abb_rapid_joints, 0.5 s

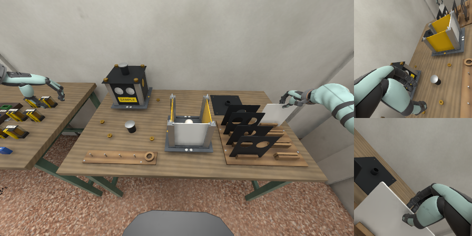R joints 54 65 -39 48 99 -48 -2, 646 -535 950, 17 -1 -99, 99 0 17, 12, tips 13 27 104, 18 51 106, 3 51 105. L joints 62 111 -53 103 144 -65 -11, 438 425 1123, 0 0 -100, -82 57 0, 34, tips 13 -16 104, 18 -63 106, 3 -62 105. Torso joints 268. Base. Head 2 42. Camera 128 3 1394, 67 2 -74, 3 -100 0
T_ROB_R: MoveAbsJ [54.3,64.6,-39.4,47.8,98.8,-47.8,-2.3], vmax, fine, tool0;
T_ROB_R: g_MoveTo 11.6;
T_ROB_R: Set_thumb [12.6,27.0,104.4];
T_ROB_R: Set_index [17.8,51.1,105.6];
T_ROB_R: Set_middle [3.2,51.3,105.2];
T_ROB_L: MoveAbsJ [61.5,111.4,-52.8,103.0,144.0,-65.4,-10.6], vmax, fine, tool0;
T_ROB_L: g_MoveTo 34.1;
T_ROB_L: Set_thumb [12.8,-15.9,104.3];
T_ROB_L: Set_index [17.6,-63.1,105.9];
T_ROB_L: Set_middle [3.3,-62.2,105.0];
Set_torso [267.6];
Set_base [0.0,0.0,0.0];
Set_head [1.9,41.8];

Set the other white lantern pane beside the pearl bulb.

T_ROB_R: MoveAbsJ [54.3,64.4,-39.4,47.6,98.7,-47.7,-2.4], vmax, fine, tool0;
T_ROB_R: g_MoveTo 0.0;
T_ROB_R: Set_thumb [12.7,34.6,104.4];
T_ROB_R: Set_index [17.8,41.7,105.7];
T_ROB_R: Set_middle [3.2,42.0,105.3];
T_ROB_L: g_MoveTo 34.2;
T_ROB_L: Set_thumb [13.2,-15.6,104.4];
T_ROB_L: Set_index [17.5,-63.1,105.9];
T_ROB_L: Set_middle [3.4,-62.0,105.0];
Set_base [0.0,0.1,0.0];
Set_head [2.0,41.8];
